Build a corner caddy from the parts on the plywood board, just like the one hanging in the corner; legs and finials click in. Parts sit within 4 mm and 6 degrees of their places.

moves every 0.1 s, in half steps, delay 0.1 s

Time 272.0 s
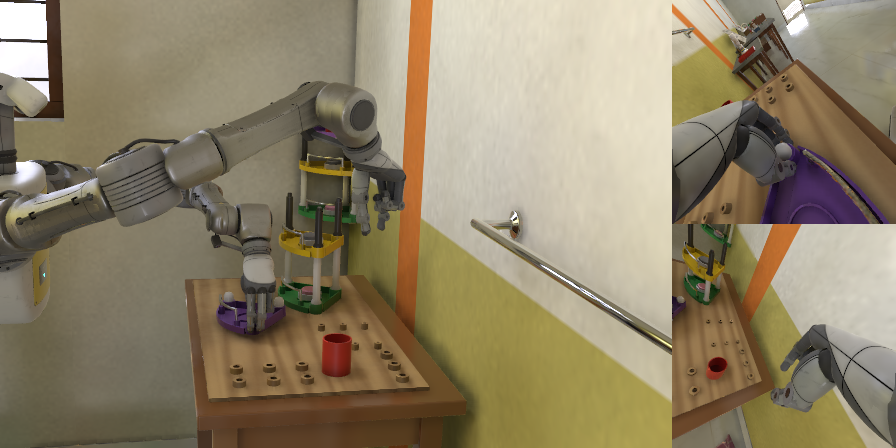C513 R515588611500600500563500578017t515527634i517575635m507547580r489543571e424563558 L457662690500600499474500597021t515469634i526431636m507433634r489454560e403605788

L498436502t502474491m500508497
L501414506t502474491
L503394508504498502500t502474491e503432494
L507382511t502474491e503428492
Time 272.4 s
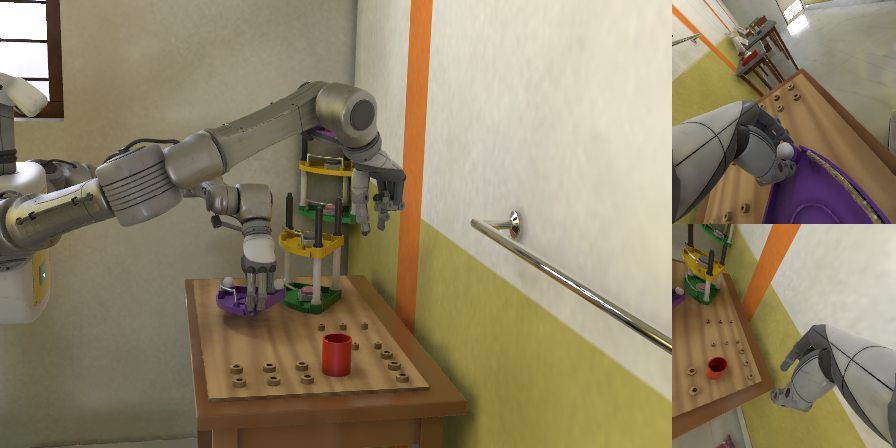C513 R515588611500600500563500578017t515527634i517575635m507547580r489543571e424563558 L457649691500600500474500597020t515469634i527431636m507434634r489454560e403598789

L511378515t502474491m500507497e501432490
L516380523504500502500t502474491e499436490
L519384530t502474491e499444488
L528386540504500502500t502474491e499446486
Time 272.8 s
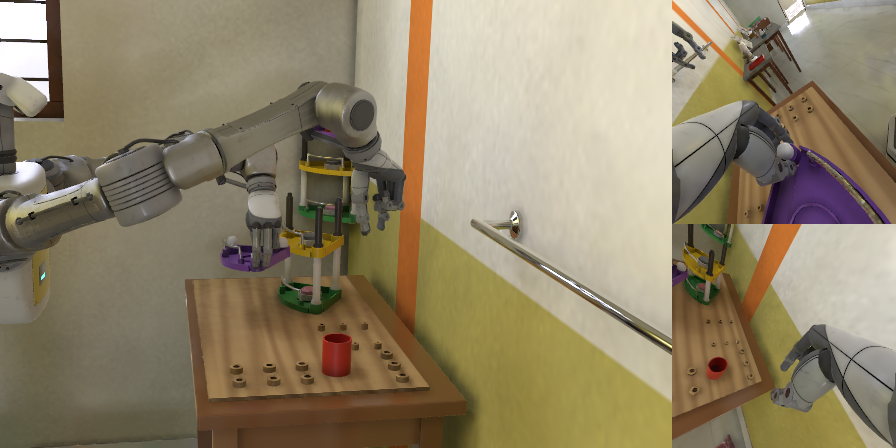C513 R515588611500600500563500578017t515527634i517575635m507547580r489543571e424563558 L459625694500600502473498596020t515469634i526431636m507434634r489454560e403583788

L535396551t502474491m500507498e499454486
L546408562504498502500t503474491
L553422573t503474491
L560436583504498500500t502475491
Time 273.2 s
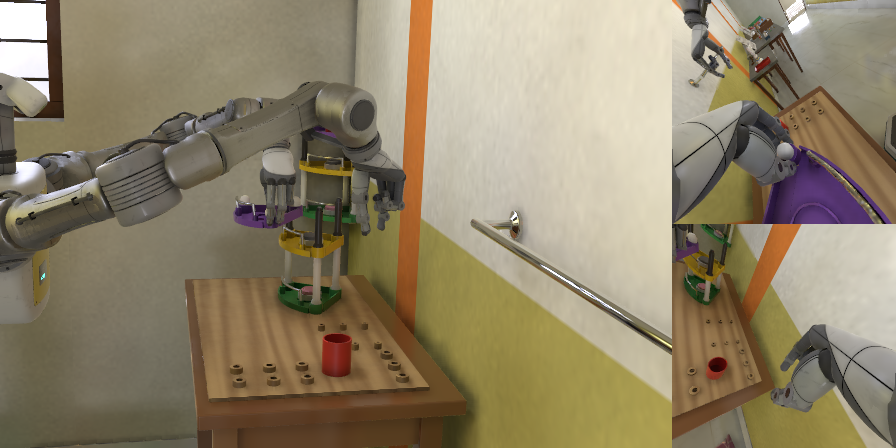C513 R515588611500600500563500578017t515527634i517575635m507547580r489543571e424563558 L467604704499600503473496596020t515469634i526431636m507434634r489454560e402574786

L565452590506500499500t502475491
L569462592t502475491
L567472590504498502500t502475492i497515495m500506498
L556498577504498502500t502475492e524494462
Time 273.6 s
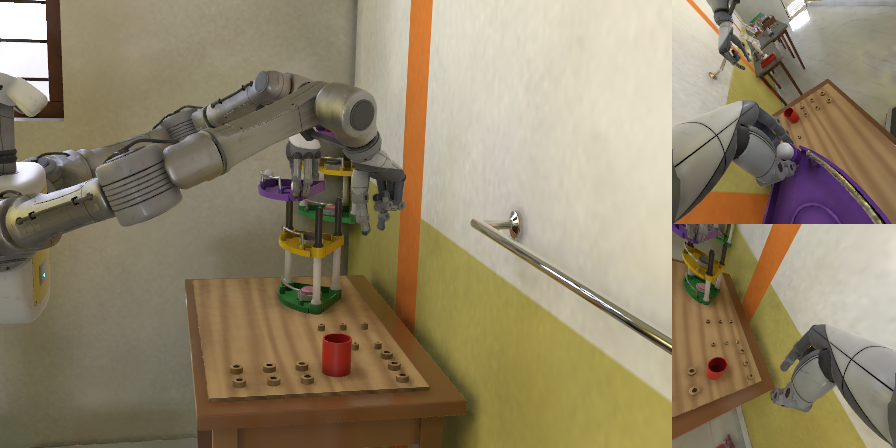C513 R515588611500600500563500578017t515527634i517575635m507547580r489543571e424563558 L480593721499600505473495596020t515469634i526431636m507434634r489454560e404570781

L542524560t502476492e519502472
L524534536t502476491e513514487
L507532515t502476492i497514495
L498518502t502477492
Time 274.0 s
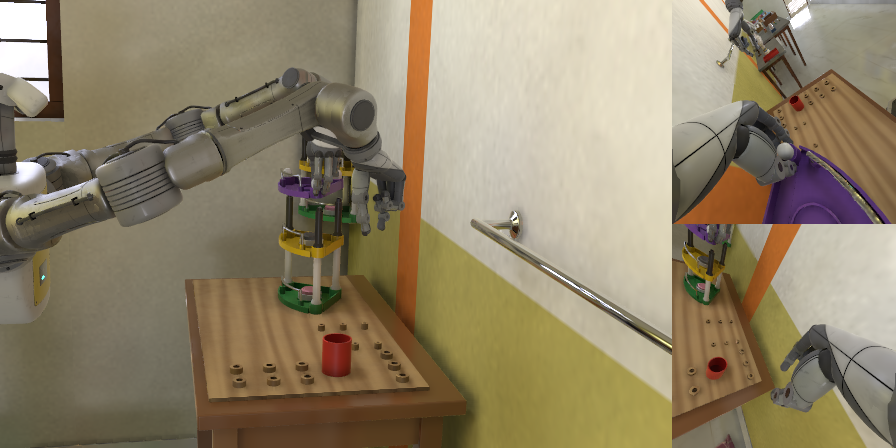C513 R515588611500600500563500578017t515527634i517575635m507547580r489543571e424563558 L490595734498600505473494596020t515469634i526431636m507434634r489454560e407571777

L498506500t502476491i497515495
L498500500t503475491
L498500500504500500500t503474490i497516495m500507497
Lt503473490
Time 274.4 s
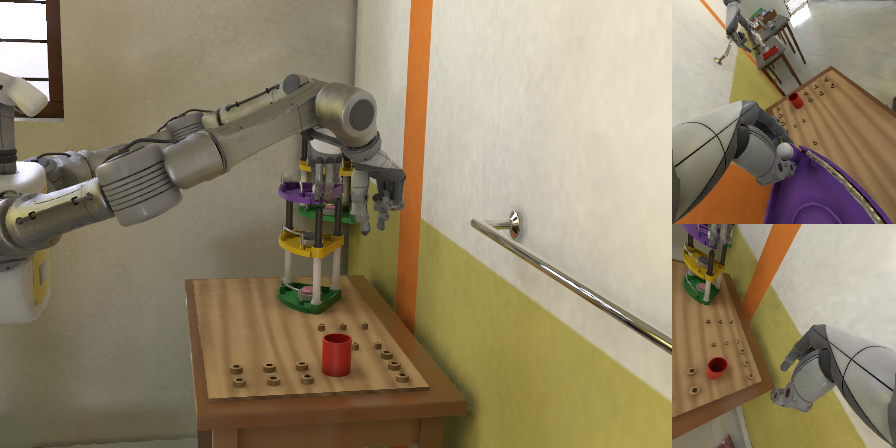C513 R515588611500600500563500578017t515527634i517575635m507547580r489543571e424563558 L490598734498600506472494596020t515469634i526431636m507434634r489454560e407572778

Lt503473490
Lt503473490i497517494
Lt503473490
Lt503474490
L496496502500500500500t503473490
L496496502500500502500t503473490
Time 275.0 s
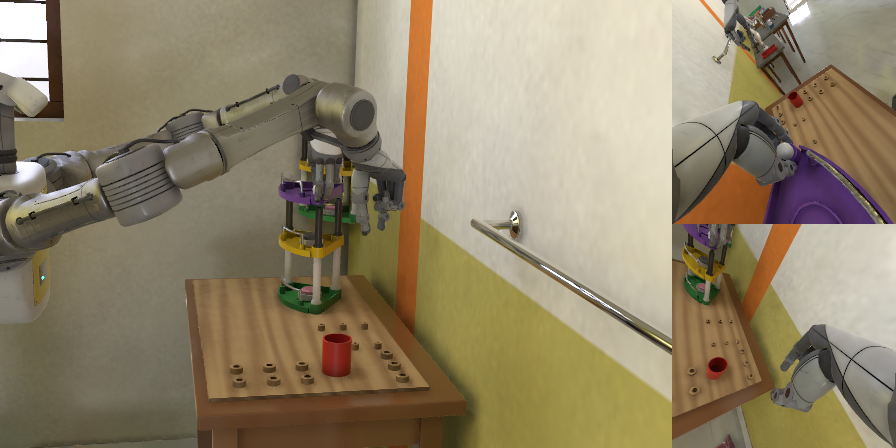C513 R515588611500600500563500578017t515527634i517575635m507547580r489543571e424563558 L490598734498600507472492596020t515468634i526431636m507434634r489454560e407572778

L501498506502500504500t503473490
L503500506502500504500t503473490
L500502504t503473490
L496504500t503473490
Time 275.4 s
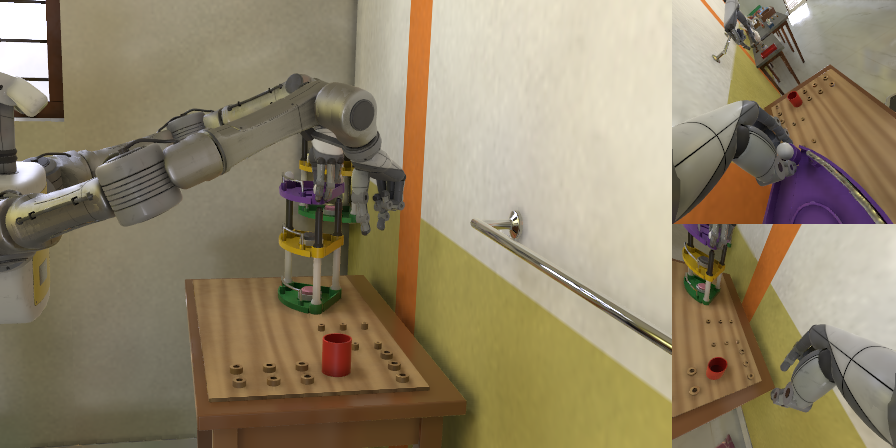C513 R515588611500600500563500578017t515527634i517575635m507547580r489543571e424563558 L491598735496600508473492596020t515468634i526431636m507434634r489454560e408572776

L496506500t503473490
L496508500t503473490
L496508500t502473490
L496506500t502473490
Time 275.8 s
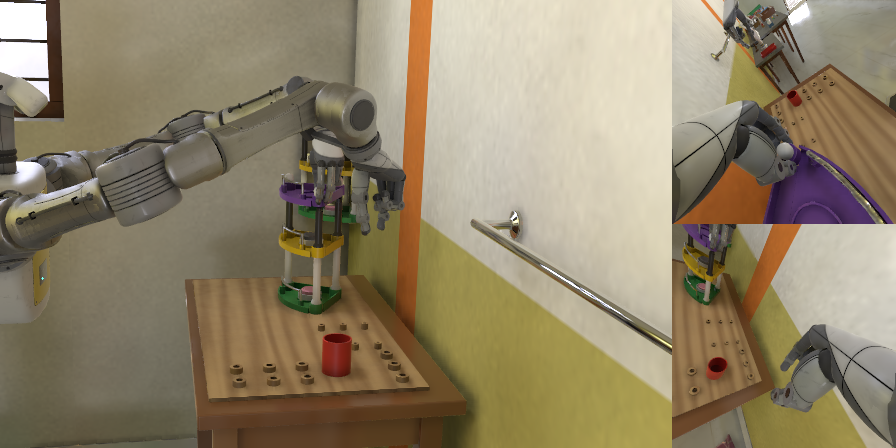C513 R515588611500600500563500578017t515527634i517575635m507547580r489543571e424563558 L491600735496600508472492596020t515468634i526431636m507434634r489454560e408573777

L496506502t502473490
L496508502t502473490
L496508504t502472489
L498508504t503472489
